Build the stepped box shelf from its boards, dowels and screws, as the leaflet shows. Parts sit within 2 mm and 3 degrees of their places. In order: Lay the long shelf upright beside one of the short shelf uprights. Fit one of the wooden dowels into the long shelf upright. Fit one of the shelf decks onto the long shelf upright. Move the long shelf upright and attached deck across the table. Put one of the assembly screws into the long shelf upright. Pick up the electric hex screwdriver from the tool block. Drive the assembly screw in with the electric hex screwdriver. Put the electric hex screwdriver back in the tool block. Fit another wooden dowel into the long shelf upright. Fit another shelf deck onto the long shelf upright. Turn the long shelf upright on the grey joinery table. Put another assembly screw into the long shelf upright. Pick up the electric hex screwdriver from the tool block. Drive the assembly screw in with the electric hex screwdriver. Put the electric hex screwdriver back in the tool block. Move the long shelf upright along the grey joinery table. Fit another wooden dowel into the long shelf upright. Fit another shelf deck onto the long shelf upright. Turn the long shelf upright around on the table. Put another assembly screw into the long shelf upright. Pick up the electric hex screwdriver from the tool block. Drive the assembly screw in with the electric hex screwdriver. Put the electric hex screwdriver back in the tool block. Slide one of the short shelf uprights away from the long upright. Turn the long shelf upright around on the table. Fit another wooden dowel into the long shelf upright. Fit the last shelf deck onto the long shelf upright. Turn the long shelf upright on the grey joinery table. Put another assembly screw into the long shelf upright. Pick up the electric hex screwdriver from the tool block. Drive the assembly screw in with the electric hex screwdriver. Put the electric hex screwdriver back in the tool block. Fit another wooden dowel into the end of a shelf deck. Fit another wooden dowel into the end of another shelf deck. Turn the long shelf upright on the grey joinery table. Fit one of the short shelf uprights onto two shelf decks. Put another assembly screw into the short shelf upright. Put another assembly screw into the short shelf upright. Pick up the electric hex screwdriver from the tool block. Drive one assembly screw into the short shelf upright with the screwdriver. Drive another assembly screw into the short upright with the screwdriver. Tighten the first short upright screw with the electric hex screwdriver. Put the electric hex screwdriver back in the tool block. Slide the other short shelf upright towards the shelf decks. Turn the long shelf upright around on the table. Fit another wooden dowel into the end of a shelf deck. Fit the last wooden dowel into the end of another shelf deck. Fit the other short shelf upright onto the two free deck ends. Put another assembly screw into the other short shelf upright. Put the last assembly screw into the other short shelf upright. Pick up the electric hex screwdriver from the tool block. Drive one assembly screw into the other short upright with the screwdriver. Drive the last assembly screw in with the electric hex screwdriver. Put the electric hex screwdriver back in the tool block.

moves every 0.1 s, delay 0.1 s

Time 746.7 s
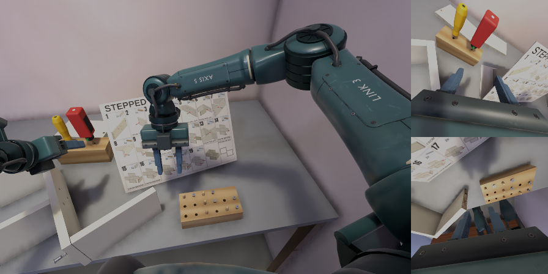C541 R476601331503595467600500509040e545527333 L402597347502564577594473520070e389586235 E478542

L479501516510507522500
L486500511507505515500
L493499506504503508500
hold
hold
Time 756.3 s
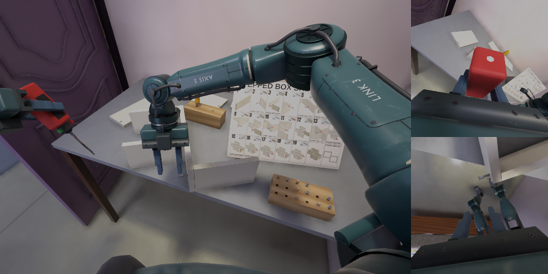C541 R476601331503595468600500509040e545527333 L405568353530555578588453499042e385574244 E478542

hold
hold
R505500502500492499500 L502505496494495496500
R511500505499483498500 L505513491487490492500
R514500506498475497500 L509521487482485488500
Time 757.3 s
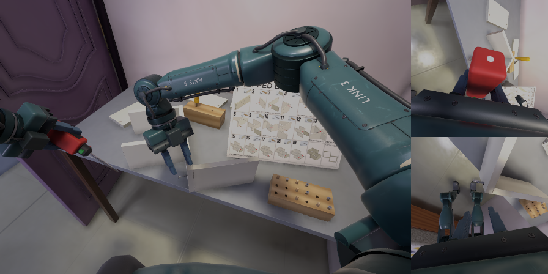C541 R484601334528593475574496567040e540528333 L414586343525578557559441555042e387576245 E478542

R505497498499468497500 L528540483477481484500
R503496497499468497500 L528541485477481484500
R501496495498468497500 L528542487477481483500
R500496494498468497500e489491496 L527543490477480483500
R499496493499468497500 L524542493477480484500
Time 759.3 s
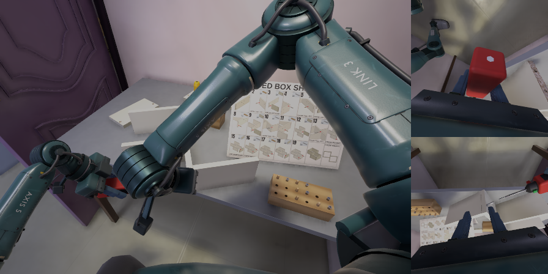C541 R485601321515586549401509514040e533516328 L438627334549586514482493598042e406592252 E478542

R500500500500500500500
hold
hold
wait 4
R500490504495501494500 L503497502
R501479509488501488500 L506496503
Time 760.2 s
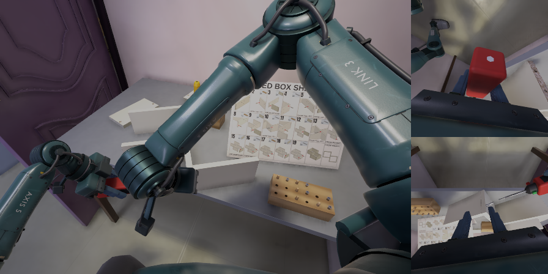C541 R485601321515586549401509513040e533516329 L438627334549586514482493598042e406592252 E478542

R501475515480501486500 L505497502
R501479520474501487500
R501489524471500492500
R501498527469498497500
R502507529469497503500
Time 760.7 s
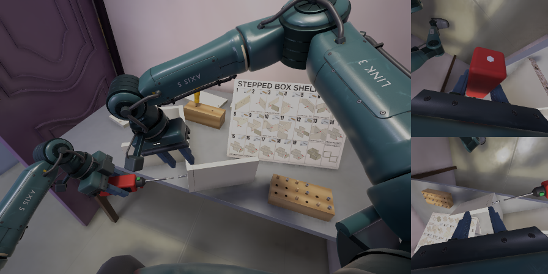C541 R486591330534593514406534505040e539516330 L440626335549586515482493598042e407592253 E478542

R503513530470497508500
R503519530473497513500
R503522528477497517500
R504521524483498516500
R504516517489498513500
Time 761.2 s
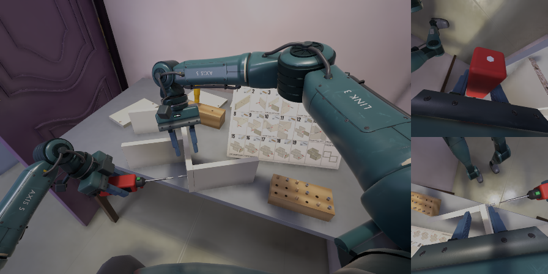C541 R487599346516591461402511485040e544534333 L440626335549586515482493598042e407592253 E478542

R502509509495499508500 L500499500
hold
R500500500500500500500
hold
hold
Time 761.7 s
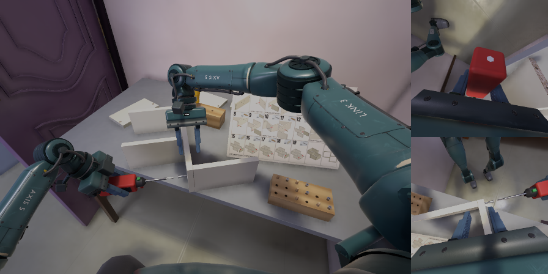C541 R487602350508589454401500483040e545540334 L440626335549586515482493598042e407592253 E478542

hold
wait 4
R497513501500499501500
R494527502501498501500
R495537501
R498539500
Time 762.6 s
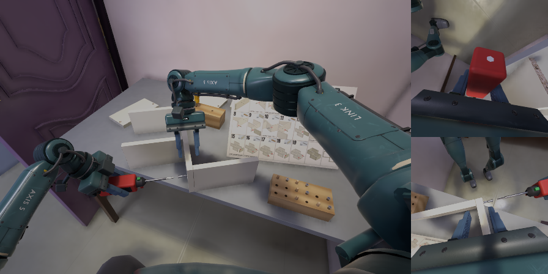C541 R486608350508589455402499482040e543543333 L440626335549586515482493598042e407592253 E478542

R500536500
R501529500
R501517500
hold
hold
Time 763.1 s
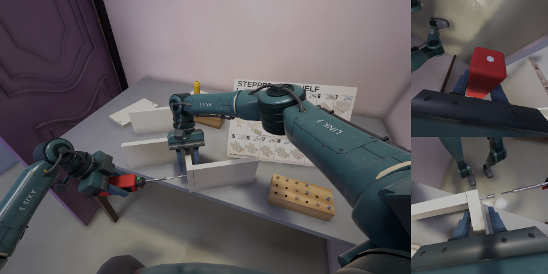C541 R486624350508589455402499481040e539552332 L440626335549586514482493598042e407592253 E478542

hold
hold
hold
R500499500
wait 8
R500500500500500500460 L502499500
L504500501
hold
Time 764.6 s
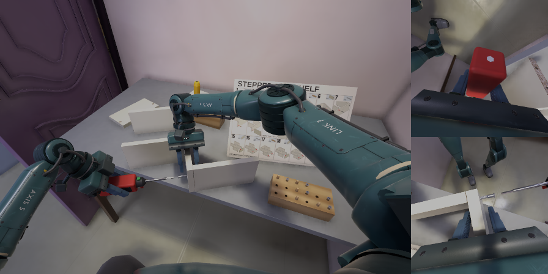C541 R486624351508589455402499481035e539552332 L440626335549586515482493598042e407592253 E478542

L501499500
hold
hold
hold
hold
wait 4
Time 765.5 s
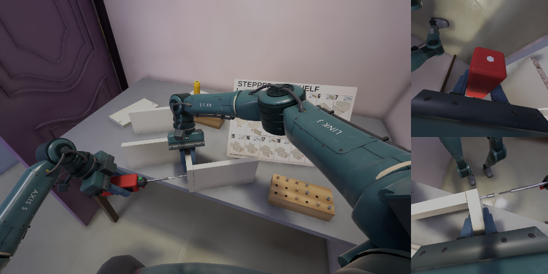C541 R486624351508589455402499481018e539552332 L441626335549586515482493598042e407592253 E478542

L503499501
L505499501
L505499501
L503499500
L503499500
L503499500
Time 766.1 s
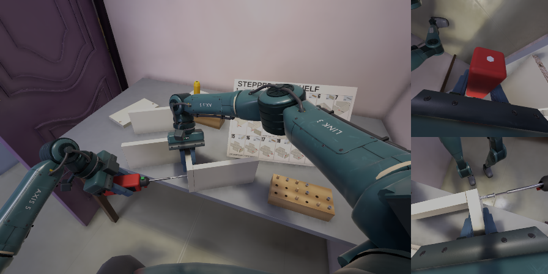C541 R486624351508589455402499481018e539552332 L443626335549586514482493598042e408592254 E478542

L503498501
L502498501
L503499500
L504499500
hold
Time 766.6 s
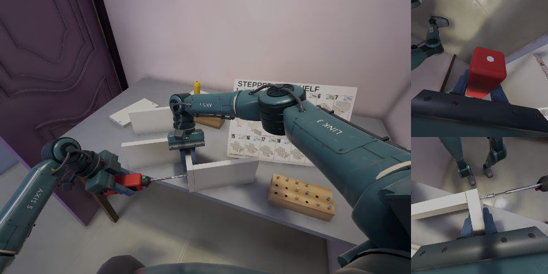C541 R486624351508589455402499481018e539552332 L444626335549586515482493598042e409592254 E478542

R498500499500501501500 L504499501
R497500499 L505499500
R496500499500502501500 L505499500
R495500499
R494500499500503501500 L505500501
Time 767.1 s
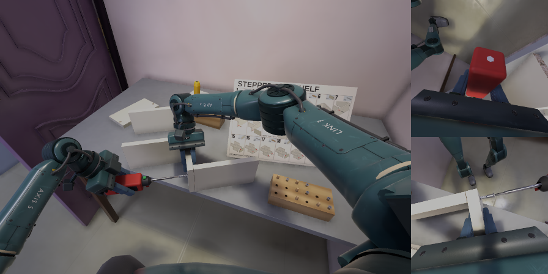C541 R486624351508589455402499481018e539552332 L444626335549586515482493598042e409592254 E478542

hold
hold
hold
hold
hold
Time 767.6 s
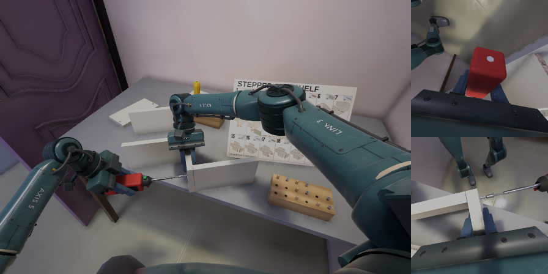C541 R486624351508589455402499481018e539552332 L445626336549586514482494598042e409592254 E478542

L505499501
hold
hold
L506500501
hold
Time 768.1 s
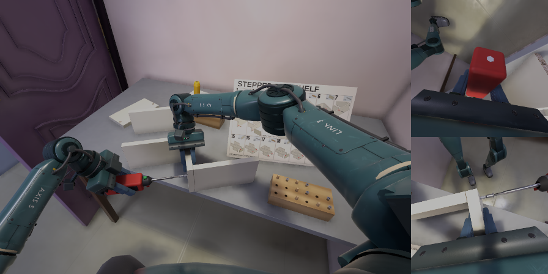C541 R486624351508589455402499481018e539552332 L445626336549586514482494598042e409592254 E478542

L507499501
hold
L507499502
hold
L507500502
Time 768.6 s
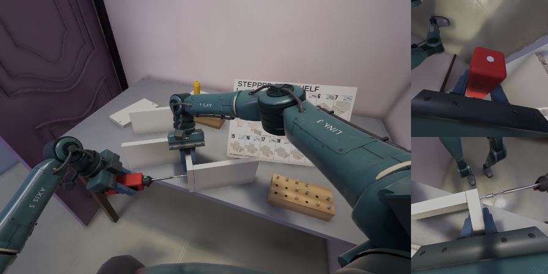C541 R486624351508589455402499481018e539552332 L445626336549586514482494598042e409592255 E478542

L507500501
L507500501
hold
hold
hold
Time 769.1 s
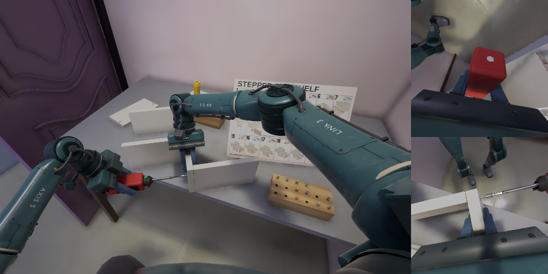C541 R486624351508589455402499481018e539552332 L445626336549586514482494598042e409592255 E478542

R494500499
hold
hold
R494500499 L505500502
hold
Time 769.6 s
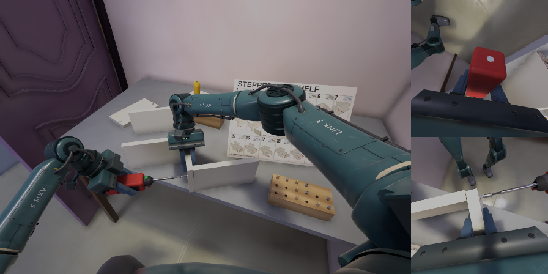C541 R486624351508589455402499482018e538552332 L446626335549586513483494598042e409592255 E478542

L505500502
L505500502
L505500502
L505500502
L505500502
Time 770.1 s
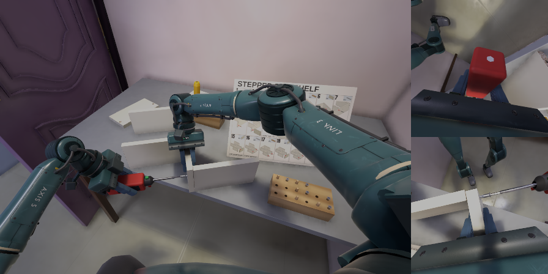C541 R486624351508589455402499482018e538552332 L446626336549586513483495598042e409592255 E478542

L505500502
L505500502
L505500502
L505500502
L506500502
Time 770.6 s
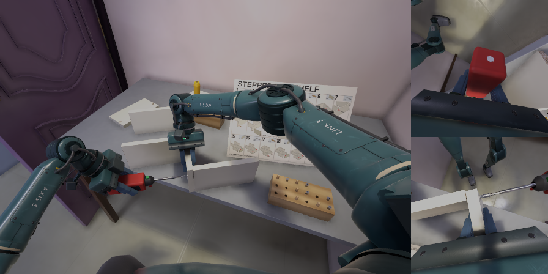C541 R486624351508589455402499482018e538552332 L446626336549586513483495598042e410592255 E478542

hold
hold
hold
L506499503
hold
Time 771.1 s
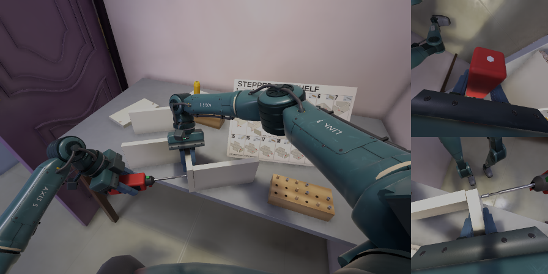C541 R486624351508589455402499482018e538552332 L447626336549586513483495598042e410592255 E478542

hold
L506500502
L506500502
L506500502
hold
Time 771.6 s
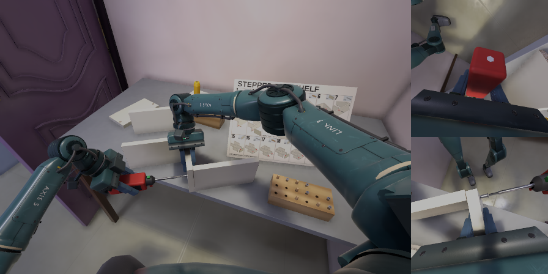C541 R486624351508589455402500482018e539552332 L447626336549586513483495598042e410592256 E478542

L506500502
hold
L506500502
hold
L506500503
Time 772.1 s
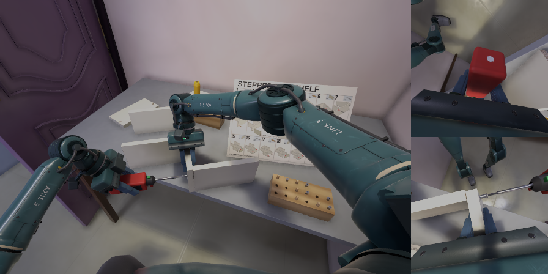C541 R486624351508589455402500482018e538552332 L448626336549586513483495598042e410592256 E478542

hold
L506499502
L506499502
hold
L507500503
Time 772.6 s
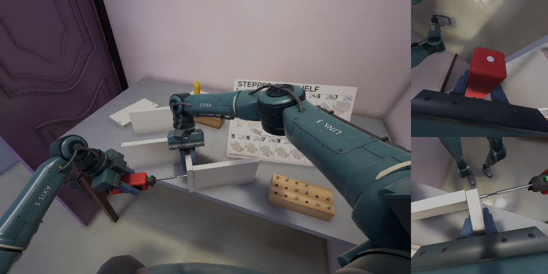C541 R486624351508589455402500482018e538552332 L448626336549586512483496598042e410592256 E478542

hold
hold
hold
L507500502
hold
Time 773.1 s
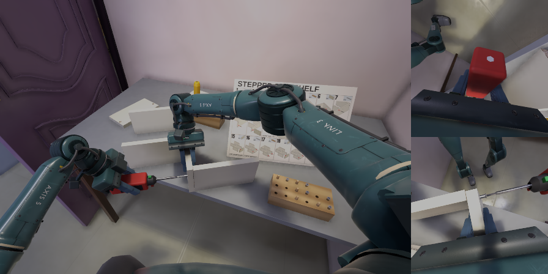C541 R486624351508589455402499482018e538552332 L448626336549586512483496598042e411592256 E478542

hold
L508499503
hold
hold
hold
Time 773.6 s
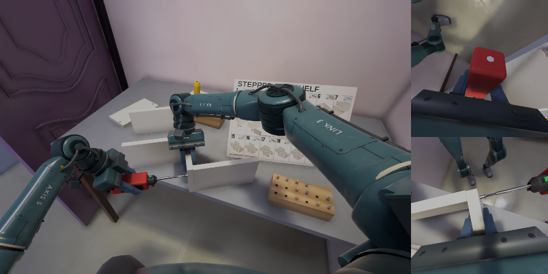C541 R486624351508589455402500482018e539552332 L449626336549586512482496598042e411592256 E478542

L507500502
hold
L507499502
L507499502
hold
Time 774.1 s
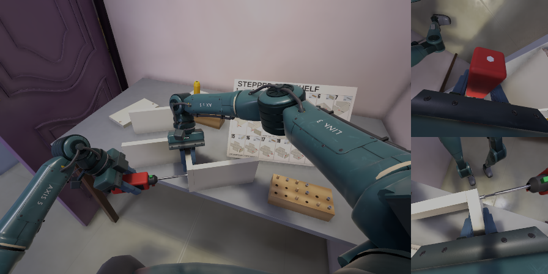C541 R486624351508589455402499482018e539552332 L449626336549586512482496598042e411592256 E478542

L507500502
hold
L507499502
L507499502
L507499502
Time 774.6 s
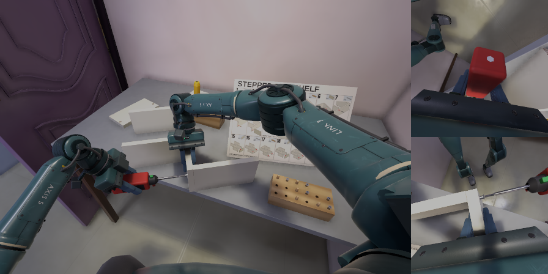C541 R486624351508589455402500482018e539552332 L449626336549586512482496598042e411592256 E478542

hold
L507499502
L508499502
hold
hold
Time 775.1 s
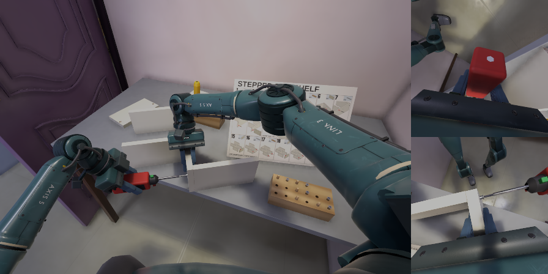C541 R486624351508589455402500482018e539552332 L450626336549586512482496598042e411592257 E478542

hold
L508499502
hold
hold
hold
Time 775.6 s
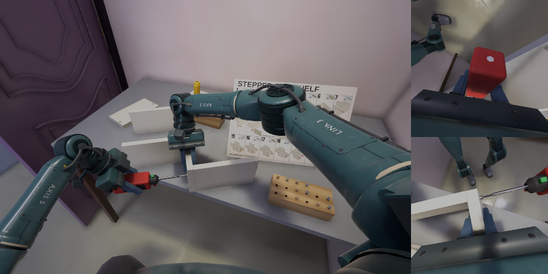C541 R486624351508589455402500482018e539552332 L450626336549586512482497598042e411592257 E478542

L508499502
hold
hold
L508499503
hold
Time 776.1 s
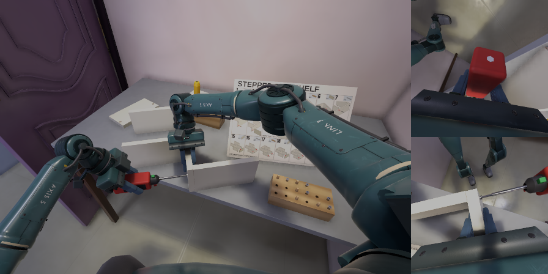C541 R486624351508589455402500482018e539552332 L450626336549586512482497598042e412592257 E478542

L507499502
hold
hold
hold
hold
